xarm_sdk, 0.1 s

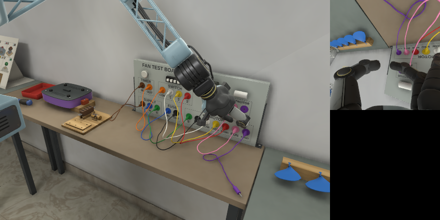R 602 -587 188, 44 -52 -73, 62 76 -17, 23, tips 0 -24 158, 30 124 157, 0 22 160, -30 124 157. Camera -171 -590 601, 84 29 -45, 34 -94 2
arm.set_servo_cartesian([602.0, -587.0, 187.8, -166.8, 41.7, 149.7])
arm.set_gripper_position(126)
arm.move_thumb(0.0, -23.9, 157.7)
arm.move_index(30.3, 124.3, 157.3)
arm.move_middle(0.0, 22.1, 159.9)
arm.move_ring(-30.3, 124.5, 157.2)

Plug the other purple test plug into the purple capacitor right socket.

arm.set_servo_cartesian([583.3, -592.9, 184.5, -171.6, 41.7, 137.5])
arm.move_thumb(0.0, -24.3, 157.1)
arm.move_index(30.3, 124.7, 157.5)
arm.move_middle(0.0, 22.2, 160.0)
arm.move_ring(-30.3, 125.2, 156.8)
